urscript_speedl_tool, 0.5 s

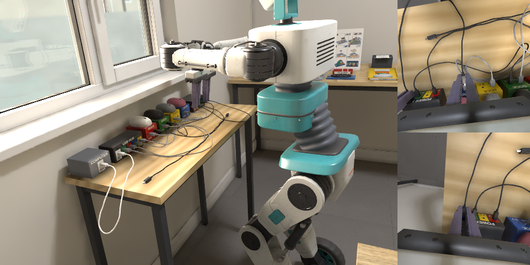R 0 431 1615, -11 99 5, -45 0 -89, 10. L -49 400 1410, -12 99 5, -45 -1 -89, 10. Base. Camera 471, -3 36 93, 100 9 0

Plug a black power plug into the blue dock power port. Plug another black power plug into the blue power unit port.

speedl(in_tool([-0.003, 0.002, 0.001, 0.00, 0.00, 0.00]), a=5) # right
rq_move(255) # right
speedl(in_tool([0.000, 0.000, 0.000, 0.00, 0.00, 0.00]), a=5) # left
rq_move(255) # left
set_base([-0.001, 0.000, -0.002])
